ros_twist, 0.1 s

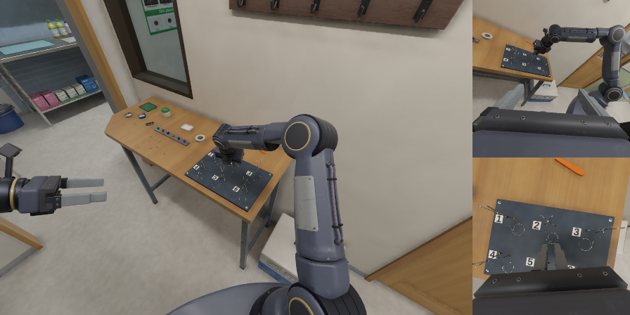R 628 -157 945, 30 -18 -94, -56 -83 -2, 13. L 405 230 1181, 20 -87 -45, -80 -41 44, 110. Camera 52 -21 1558, 69 -19 -70, -26 -97 0

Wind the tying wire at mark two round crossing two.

right_twist: {linear: {x: 0.006, y: -0.038, z: -0.072}, angular: {x: 0.30, y: 0.36, z: -0.54}}
right_gripper: {position: 0.013}
left_twist: {linear: {x: 0.000, y: 0.000, z: 0.000}, angular: {x: 0.00, y: 0.00, z: 0.00}}
left_gripper: {position: 0.110}
